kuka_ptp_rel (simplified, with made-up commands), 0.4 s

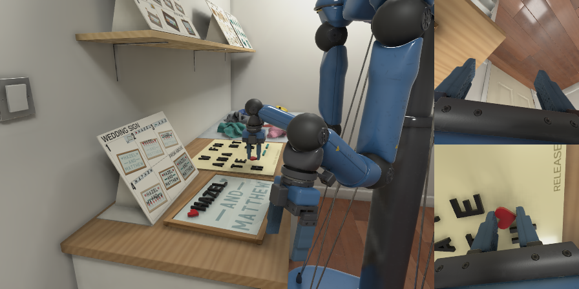R joints 8 -9 123 -7 -114 -83, 355 -276 48, -3 -10 -99, -96 29 0, 31. L joints 37 0 124 0 -112 -19, 374 435 108, 17 12 -98, -30 95 6, 94. Torso joints 677. Base. Camera 501 944 463, 1 -96 -28, -100 -1 -2

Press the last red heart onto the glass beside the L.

R: PTP_REL {A1 -10.39, A2 10.60, A3 -10.98, A4 0.46, A5 -0.71, A6 11.86}
R: GRIP(21.0)
L: PTP_REL {A1 0.09, A2 -0.06, A3 0.10, A4 0.05, A5 -0.01, A6 -0.07}
